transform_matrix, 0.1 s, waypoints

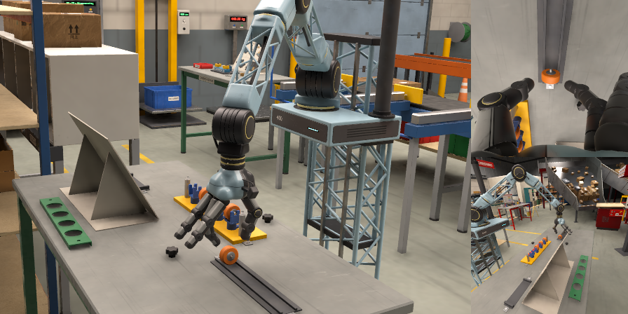R 650 478 80, 0 0 -100, 100 2 0, 59, tips 0 -42 175, 30 125 157, 0 40 178, -30 125 157. Base. Camera 1297 1668 645, -47 -85 -26, -88 47 3
matrix: -0.018 1.000 -0.001 0.650 1.000 0.018 0.004 0.478 0.004 -0.001 -1.000 0.080; gripper: 0.059; thumb: 0.000 -0.042 0.175; index: 0.030 0.125 0.157; middle: 0.000 0.040 0.178; ring: -0.030 0.125 0.157
base: 0.000 0.000 0.000

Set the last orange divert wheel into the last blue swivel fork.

matrix: -0.019 1.000 0.000 0.652 1.000 0.019 -0.007 0.477 -0.007 0.000 -1.000 0.074
